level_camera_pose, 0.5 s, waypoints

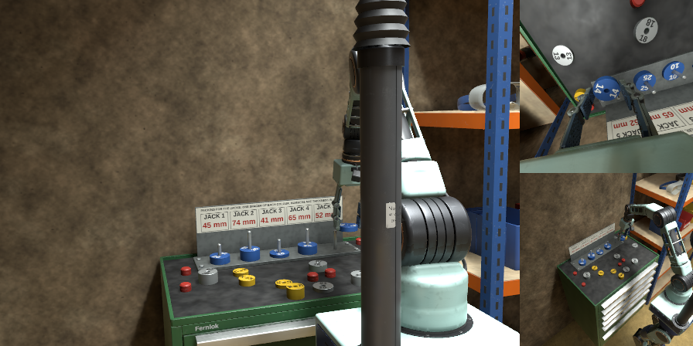R 245 332 1373, -5 98 19, -98 -1 -21, 57. Base. Camera 440, 0 13 99, 100 3 0
R561583593495598519402499479057 B500500500

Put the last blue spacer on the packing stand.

R554583605494598520403499474046
